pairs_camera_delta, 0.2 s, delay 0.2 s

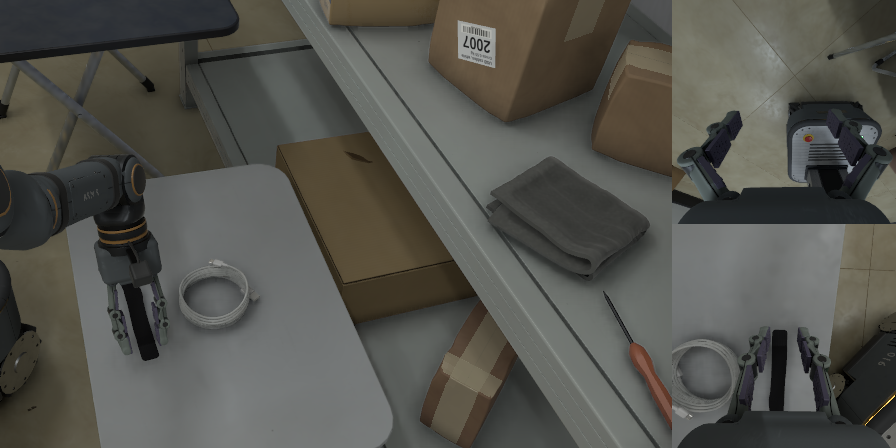R -270 155 1087, 7 93 37, -91 21 -36, 37. L -792 -363 1243, -12 70 70, 95 30 -14, 106. Camera 1211, 11 -70 -70

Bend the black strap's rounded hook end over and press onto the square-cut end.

R: position x=+3 y=-1 z=-1 rotation rx=+13.6 ry=-3.0 rz=+5.2 | L: position x=+0 y=+0 z=+0 rotation rx=+0.1 ry=+0.0 rz=+0.0
